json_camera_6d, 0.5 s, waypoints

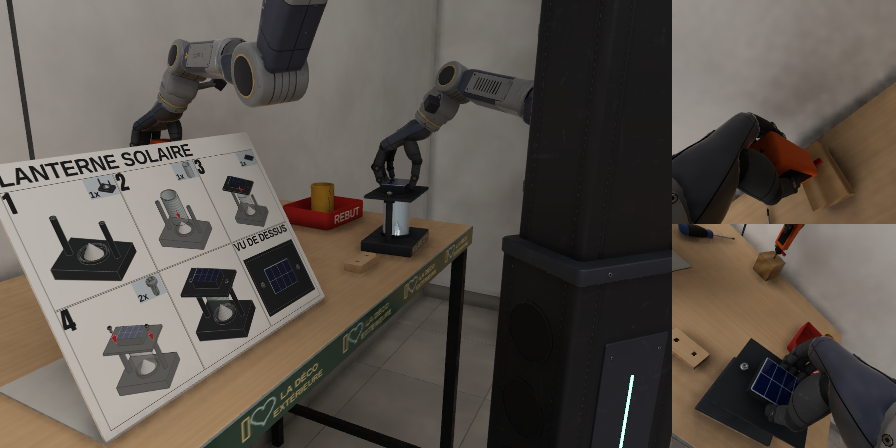R 129 -86 1135, 0 97 25, -93 -10 36, 44, tips 16 15 124, 21 74 125, 4 74 125, -12 74 122, -28 70 110. L -363 -126 1135, 0 97 24, 84 13 -53, 36, tips 15 -21 124, 21 -72 126, 4 -72 126, -12 -66 122, -28 -68 109. Base. Camera 352, 0 -96 -26
{"right": {"position": [0.129, -0.086, 1.135], "rotation": [-0.374, 0.235, -0.897, -0.927, -0.096, 0.362], "gripper": 0.044, "thumb": [0.016, 0.015, 0.124], "index": [0.021, 0.074, 0.125], "middle": [0.004, 0.074, 0.125], "ring": [-0.012, 0.074, 0.122], "little": [-0.028, 0.070, 0.110]}, "left": {"position": [-0.363, -0.126, 1.135], "rotation": [0.545, -0.202, 0.814, 0.839, 0.129, -0.529], "gripper": 0.036, "thumb": [0.015, -0.021, 0.124], "index": [0.021, -0.072, 0.126], "middle": [0.004, -0.072, 0.126], "ring": [-0.012, -0.066, 0.122], "little": [-0.028, -0.068, 0.109]}, "base": [0.000, 0.000, 0.000]}

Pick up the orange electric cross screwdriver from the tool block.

{"right": {"position": [0.129, -0.086, 1.135], "rotation": [-0.369, 0.221, -0.903, -0.929, -0.090, 0.358], "gripper": 0.054, "thumb": [0.016, 0.009, 0.125], "index": [0.021, 0.080, 0.125], "middle": [0.004, 0.080, 0.125], "ring": [-0.011, 0.080, 0.122], "little": [-0.028, 0.076, 0.110]}, "left": {"position": [-0.359, -0.200, 1.116], "rotation": [0.545, -0.203, 0.814, 0.839, 0.129, -0.529], "gripper": 0.022, "thumb": [0.018, -0.053, 0.114], "index": [0.021, -0.052, 0.119], "middle": [0.005, -0.060, 0.121], "ring": [-0.012, -0.065, 0.122], "little": [-0.027, -0.067, 0.109]}, "base": [0.000, 0.000, 0.000]}
